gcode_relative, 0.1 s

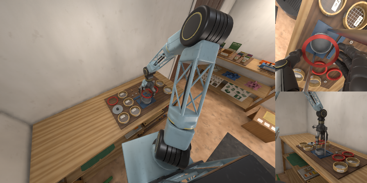R 596 -101 157, -1 0 -100, 72 69 0, 116, tips 0 -73 176, 30 60 178, 0 66 178, -30 59 178. Head -17 48. Camera 15 180 884, 64 -20 -74, -29 -96 0

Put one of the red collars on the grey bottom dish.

G91 G1 X-0.2 Y0.7 Z-18.8 A0.0 B0.0 C0.0 S101.2
